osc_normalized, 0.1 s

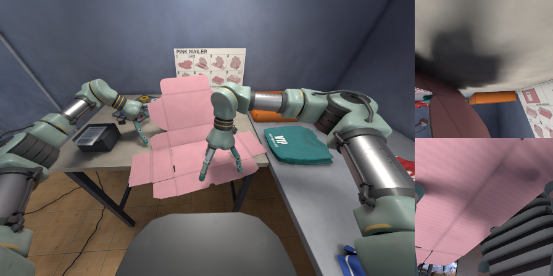R 412 -40 885, -28 11 -95, -90 -37 23, 142, tips 0 -83 146, 74 40 146, -71 41 147. L 658 233 908, 20 -67 -72, 79 55 -29, 142, tips 0 109 127, 96 -55 129, -95 -54 130. Base. Camera 109 0 1294, 74 -2 -67, -2 -100 0

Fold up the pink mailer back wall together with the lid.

[0.002, -0.001, 0.003, -0.031, 0.019, -0.003, -1.00, 0.000, 0.000, 0.000, -0.007, 0.001, 0.005, 0.000, 0.000, 0.000, 0.000, 0.000, 0.000, 0.000, 0.000, 0.000, -1.00, 0.000, 0.000, 0.000, 0.000, 0.000, 0.000, -0.006, 0.000, 0.000, 0.000, 0.000, 0.000]
